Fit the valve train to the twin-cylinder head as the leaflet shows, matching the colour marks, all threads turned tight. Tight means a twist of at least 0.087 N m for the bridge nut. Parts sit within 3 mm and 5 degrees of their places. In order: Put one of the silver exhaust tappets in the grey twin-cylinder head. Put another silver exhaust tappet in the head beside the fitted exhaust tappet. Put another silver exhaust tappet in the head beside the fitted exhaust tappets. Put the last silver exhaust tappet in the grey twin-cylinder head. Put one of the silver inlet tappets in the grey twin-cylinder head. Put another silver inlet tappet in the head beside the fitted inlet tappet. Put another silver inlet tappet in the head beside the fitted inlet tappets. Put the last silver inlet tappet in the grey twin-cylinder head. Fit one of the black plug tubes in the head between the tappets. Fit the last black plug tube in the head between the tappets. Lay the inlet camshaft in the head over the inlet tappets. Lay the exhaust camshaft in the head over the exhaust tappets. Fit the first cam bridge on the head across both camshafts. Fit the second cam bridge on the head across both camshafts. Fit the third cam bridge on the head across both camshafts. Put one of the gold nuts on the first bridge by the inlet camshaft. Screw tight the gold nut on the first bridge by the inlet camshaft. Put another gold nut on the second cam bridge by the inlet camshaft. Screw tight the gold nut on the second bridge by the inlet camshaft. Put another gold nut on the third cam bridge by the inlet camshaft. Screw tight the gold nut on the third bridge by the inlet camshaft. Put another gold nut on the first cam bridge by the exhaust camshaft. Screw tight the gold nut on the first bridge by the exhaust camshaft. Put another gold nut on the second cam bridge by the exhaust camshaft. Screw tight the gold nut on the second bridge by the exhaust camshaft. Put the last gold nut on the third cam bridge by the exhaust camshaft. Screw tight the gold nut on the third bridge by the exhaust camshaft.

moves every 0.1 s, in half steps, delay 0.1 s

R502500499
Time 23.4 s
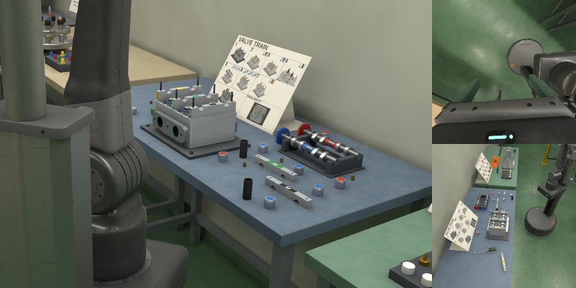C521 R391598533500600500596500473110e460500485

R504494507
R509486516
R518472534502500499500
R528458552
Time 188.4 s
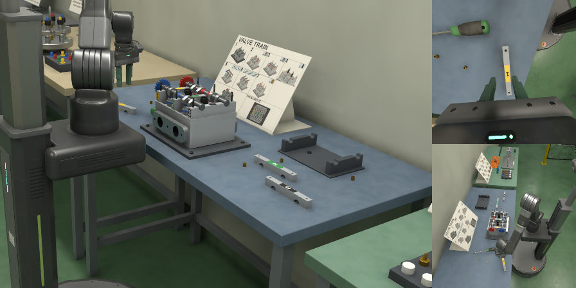C521 R423653776500600500437500422036e412519723

R501518498
hold
R501500498
hold
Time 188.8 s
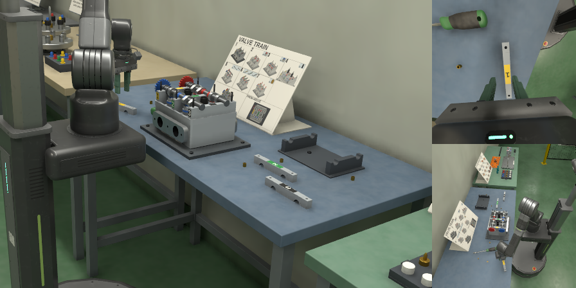C521 R422658777500600500438500421036e411521727

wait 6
R499510497
R496522495
R487536494498502499500
R483544493
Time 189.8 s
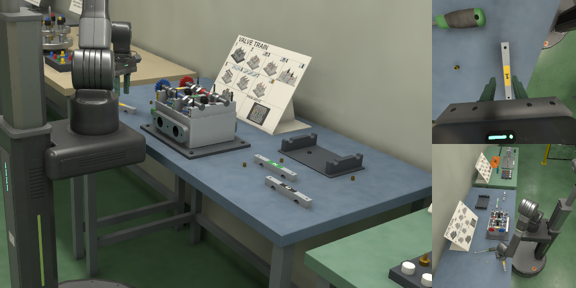C521 R421661776500600500438500422036e411523729

R489546495
R498540496
R499530497
R501520498
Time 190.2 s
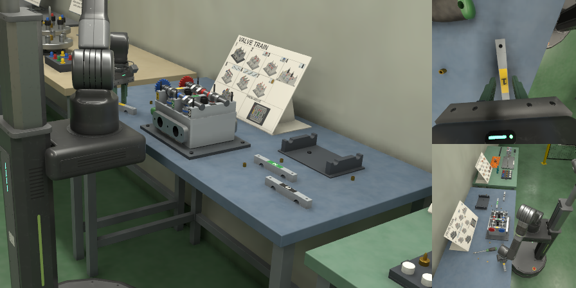C521 R419671776500600499438499422036e408529737

R501510498
hold
hold
R499498497502500501464
hold
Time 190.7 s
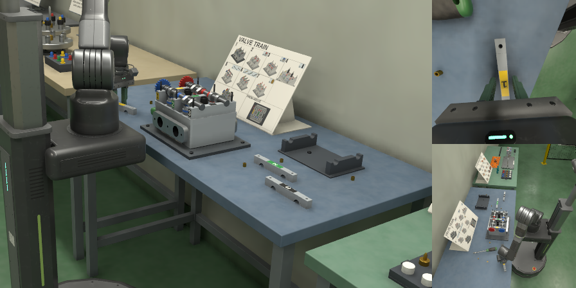C521 R419673776500600499437499422036e408530738

hold
hold
hold
hold
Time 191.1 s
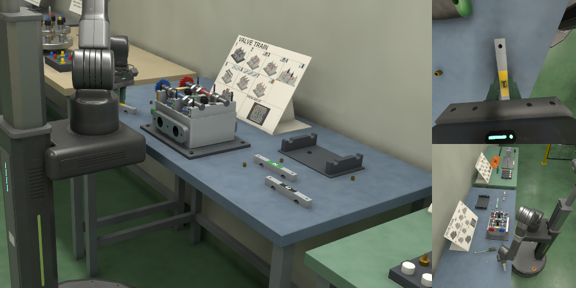C521 R419673776500600500437500422018e408530738

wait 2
R501484498
R501466498501498498500
R507438493501484498500
R514416485500468500500
R527406477499446502500
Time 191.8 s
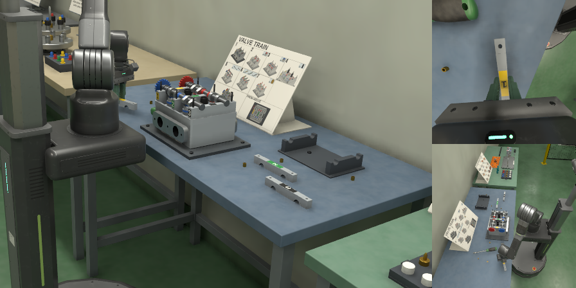C521 R420666775500600500441500419018e409525733

R536410471498426499500
R540420469500414500500
R540432469500410500500
R543444468498410499500
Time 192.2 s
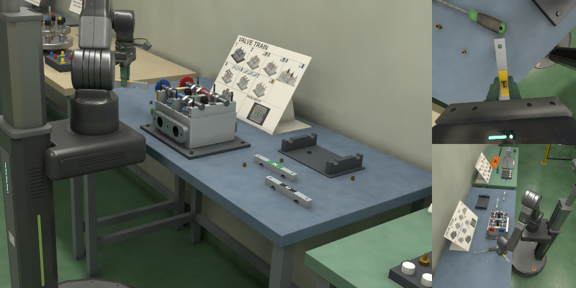C521 R428645769500600500497500400018e416512712

R543450468498410499500
R541454467500410500500
R542456465500410500500
R542460465500410500500
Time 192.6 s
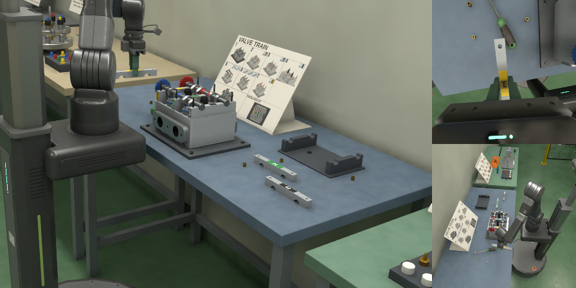C521 R436636763500600500553500415018e419508704

R543464468500410500500
R541466467500410500500
R541468467498410499500
R541470467499410497500
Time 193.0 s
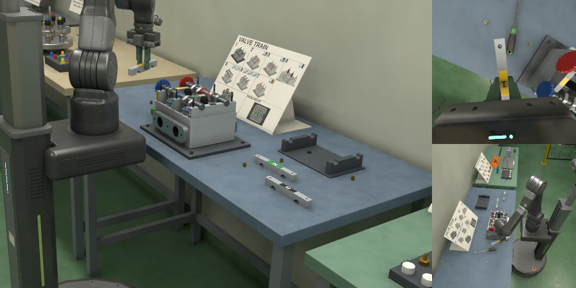C521 R445628756499600500595501467018e422505694

R541474467501410498500
R542474465500410500500
R544476466500410500500
R543478468500410500500
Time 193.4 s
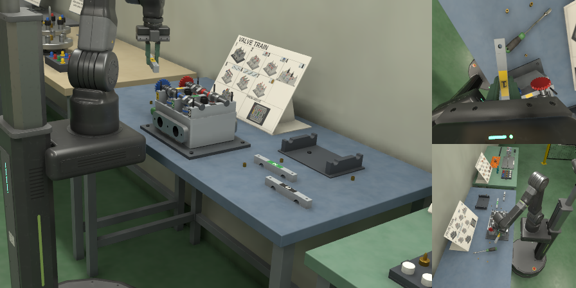C521 R454622749500600500594500534018e423503686

R541482467498410499500
R541484467499410497500
R541486467500410500500
R541488467500410500500
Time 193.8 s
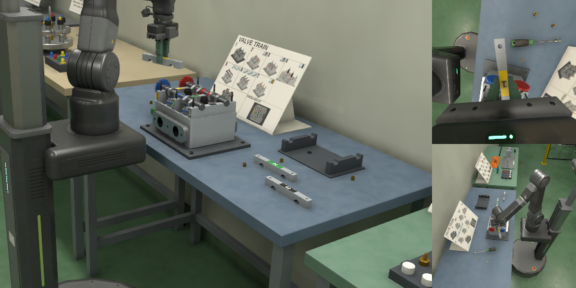C521 R463619742500600500553500585018e424502681

R543492468500410500500
R541500467500408500500
R540506469501410498500
R536520471501420498500
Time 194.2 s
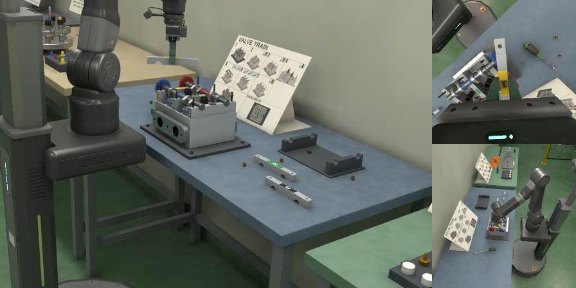C521 R473618735499600500479500598018e427502679

R530532477500436500500
R518534488500462500500
R506526494
R499516497
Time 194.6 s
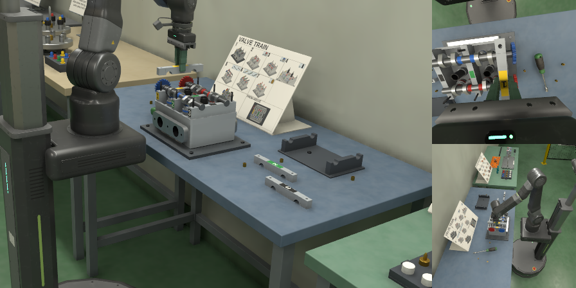C521 R478624731499600500443499582018e430503683

R498508499
hold
R498500499500498500500
hold
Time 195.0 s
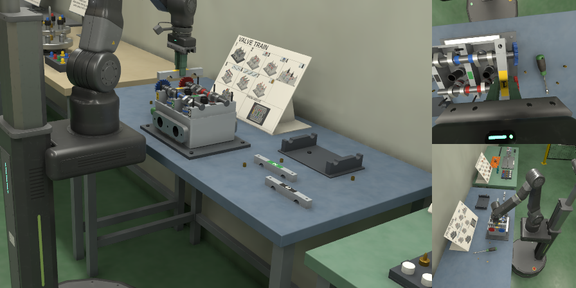C521 R478626731500600500443500582018e431503684

hold
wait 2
R498502499499502497500
R498504499
R498506499
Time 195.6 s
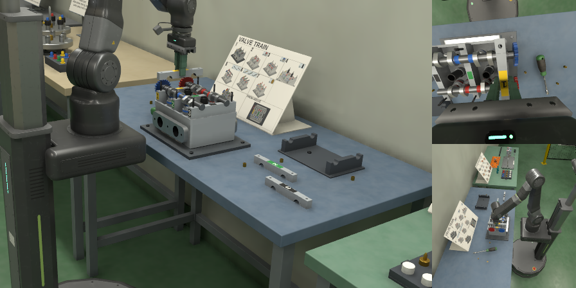C521 R478627731500600500443500582018e431503685

R500506500
R500508500
R499510497
R499510497
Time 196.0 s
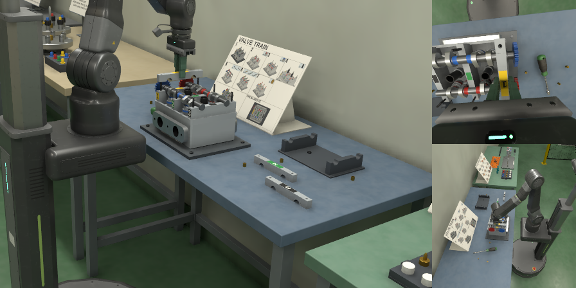C521 R478628731501600500443501582018e431504686

R498508499
R498508499
R501510498
R501510498
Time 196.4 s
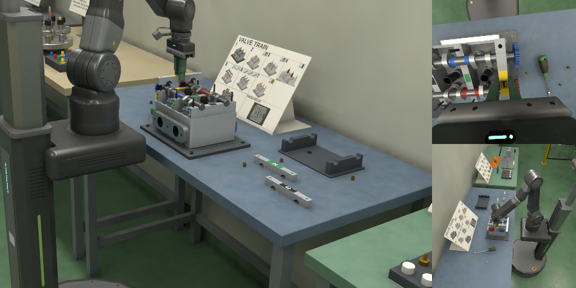C521 R478631731501600500443501582018e433504688

R498510499
R498510499
R499510497
R501508498
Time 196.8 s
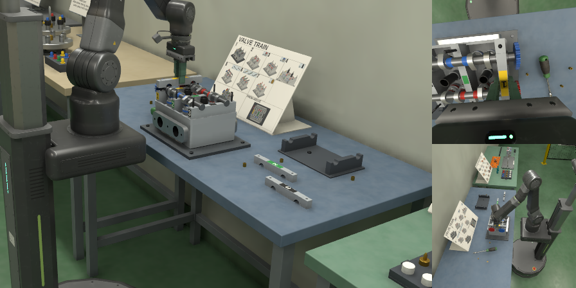C521 R478633731501600500443501582018e434505690

R499508497
R499510497
R499508497
hold
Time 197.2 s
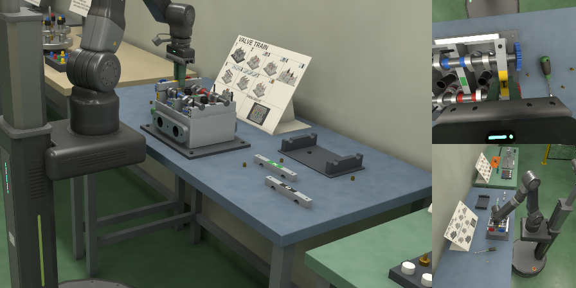C521 R478636731501600500443500582018e435505691

hold
R501500498500500500512
hold
hold
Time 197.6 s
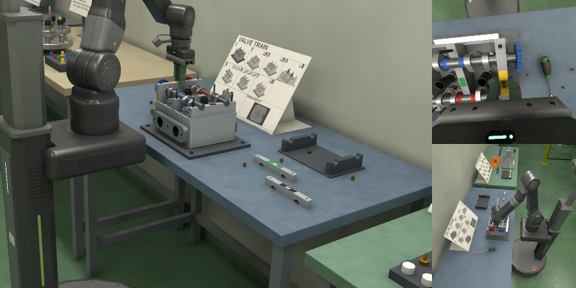C521 R478636731500600500443500582018e435505692

hold
hold
hold
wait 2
R498484499
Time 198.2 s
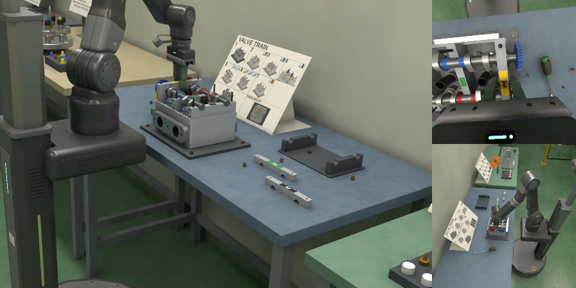C521 R478636731500600500443500582030e435505692

R499468497
R508454488500506500500
R521448475500512500506
R542454454500524500500
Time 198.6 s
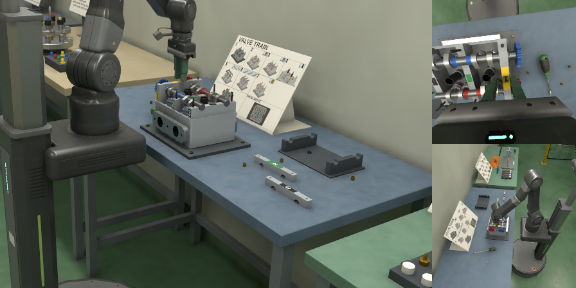C521 R479629730501600500446500584030e433504687

R561466433500536500500
R572480420500542500500
R575490415500542500500
R575500415498544499500
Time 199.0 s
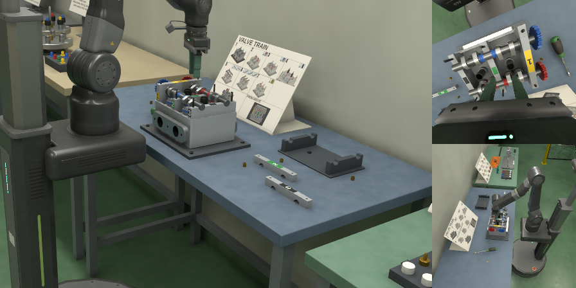C521 R492623715500600500469500595036e433503679

R577506416498544499500
R577510416498544499500
R575512415498544499500
R575516415498544499500
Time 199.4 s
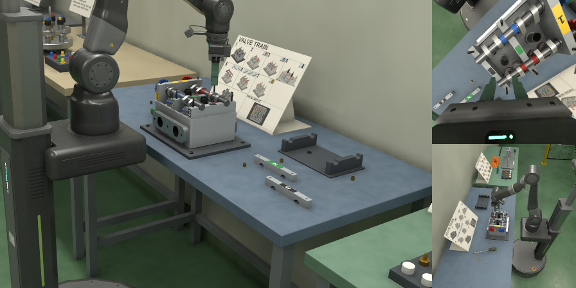C521 R511624695500600500506500600036e444504677

R577520416498544499500
R575524418498544499500
R573526419498542499500
R573530419498542499500
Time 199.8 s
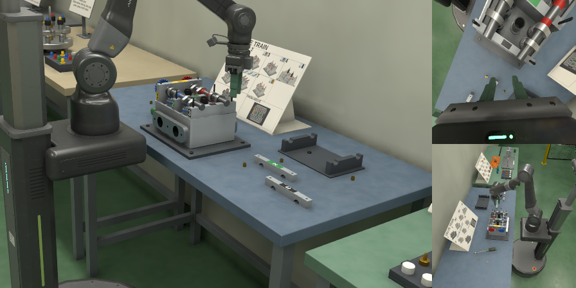C521 R525628679500600500534500594036e454507676

R573536419498542499500
R572540420498542499500
R569544424498540499500
R564554427500538500500
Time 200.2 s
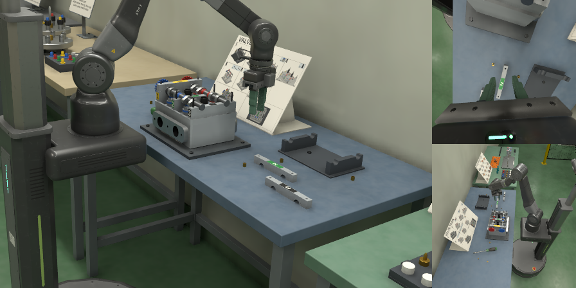C521 R541636662500600500561500579036e471514671

R559562431500536500500
R549572444498530499500
R535576461499522497500
R518560480499512497500
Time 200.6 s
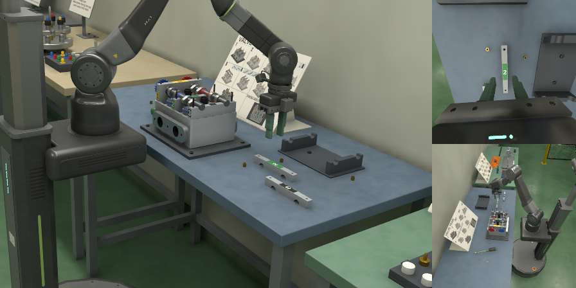C521 R553650649499600500578501562036e487525665

R504538493
R497518501
R497508501
hold
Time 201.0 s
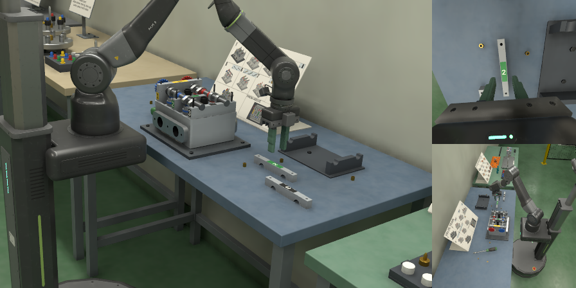C521 R555658647500600500580500560036e494531664

hold
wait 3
R495498504
hold
hold
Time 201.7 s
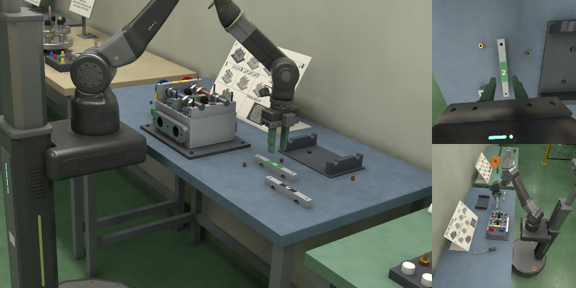C521 R555658647500600500580500560036e494531664

hold
R497508501
R496520502
R496536502
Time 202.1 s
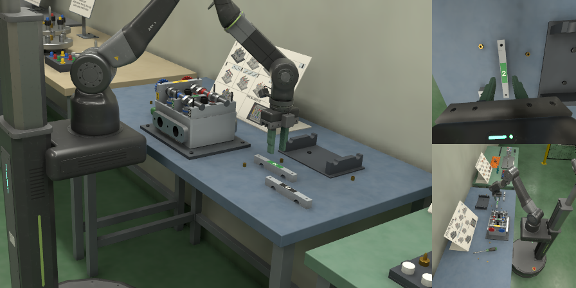C521 R555659647500600500580500560036e494532664

R496548502
R496546502
R496536502
R497526501
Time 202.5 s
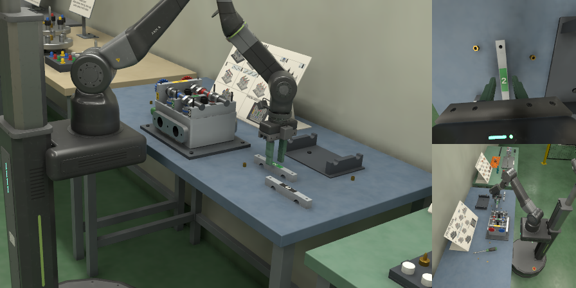C521 R554670648500600500580500560036e500538664

R497520501
R498510499
hold
R497498501
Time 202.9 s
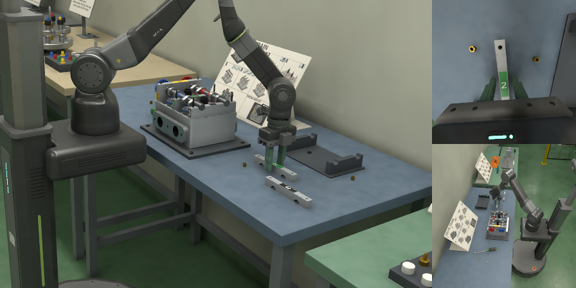C521 R554673648500600500580500560036e502540664

R497498501500500500464
hold
hold
hold
hold
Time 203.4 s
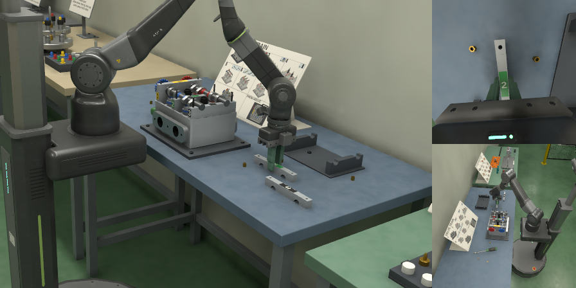C521 R554673648500600500580500560018e502540664

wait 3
R497484501
R496464502
R490436508500506500500
R483412515500512500500
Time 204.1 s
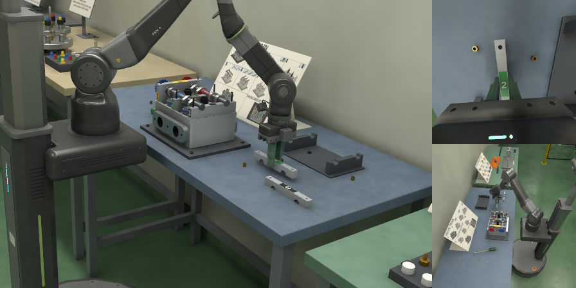C521 R554668648500600500581500559018e500537664

R471402529500520500500
R459404540500528500500
R451410549500534500500
R446416553500538500500
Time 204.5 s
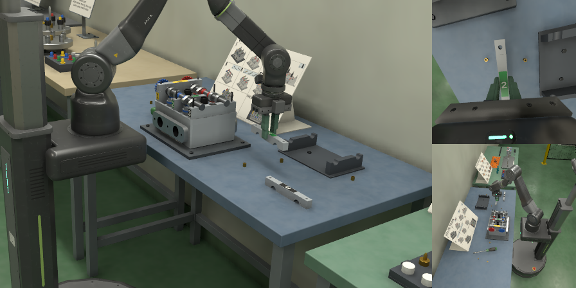C521 R547648655500600500590500544018e486524667

R442422560500542500500
R437428564502546501500
R433432566502548501500
R431438569500550500500
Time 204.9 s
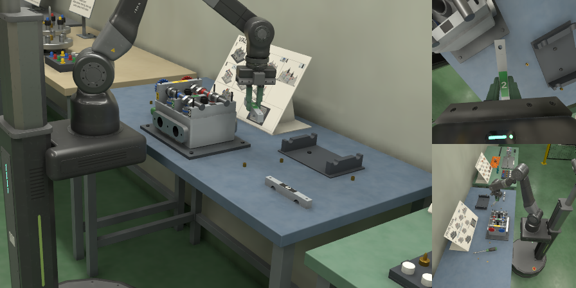C521 R535632668500600500599500513018e468513672

R428444573499550502500
R428448573502552501500
R426454573502554501500
R423460576502556501500
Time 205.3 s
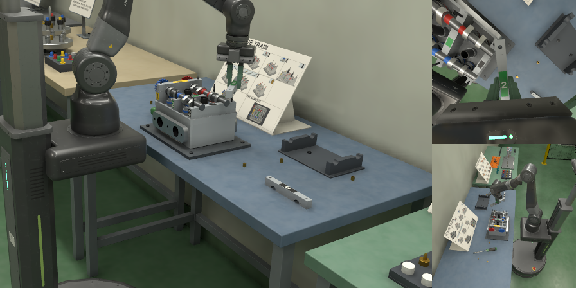C521 R520620683500600500597499475018e449505674

R422468578500556500500
R422476578500556500500
R422492578502558501500
R426508576502556501500
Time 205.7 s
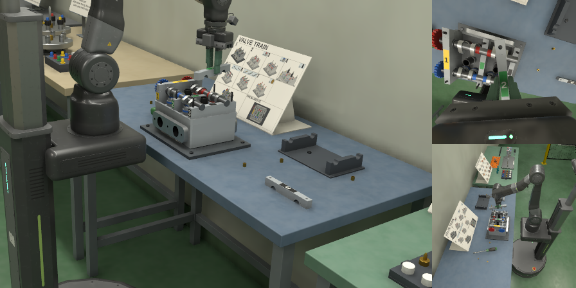C521 R503614699501600499578499438018e434502674

R442532560502542501500
R461550541502528501500
R481548521502514501500
R494534506
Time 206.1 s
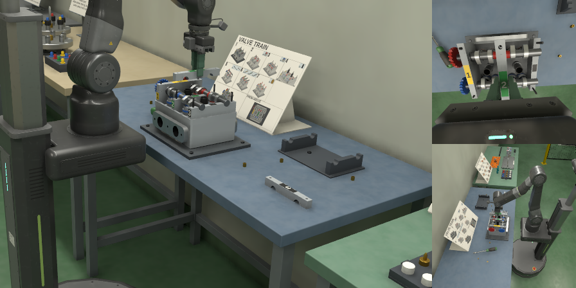C521 R492623711500600500557500418018e433502677

R498518499
R498508499
R500502500
hold
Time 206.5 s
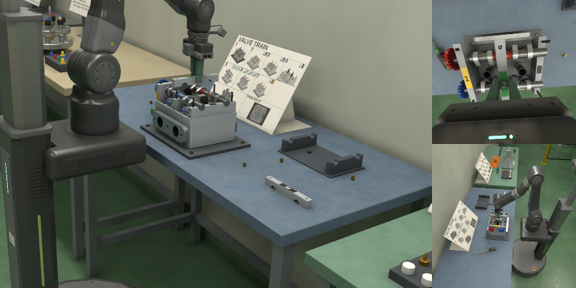C521 R492626711500600500557500418018e434503679

R500498500500502500500
hold
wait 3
R499500497
hold
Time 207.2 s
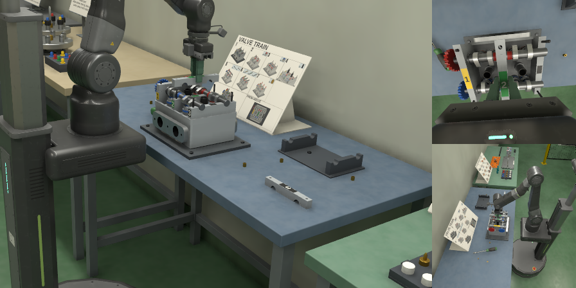C521 R492626711500600500557500418018e434503679

hold
R500498500
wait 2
R501500498
R501504498500498500500
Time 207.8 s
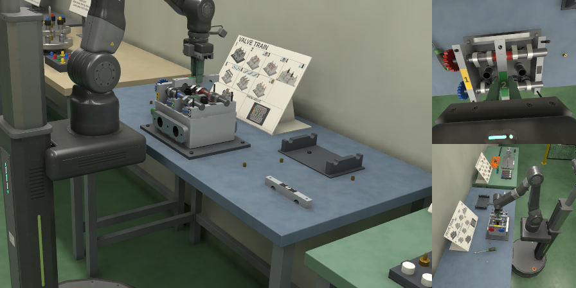C521 R493626711500600500557500418018e435503679

R500506500
R498506499
R498506499
R498508499
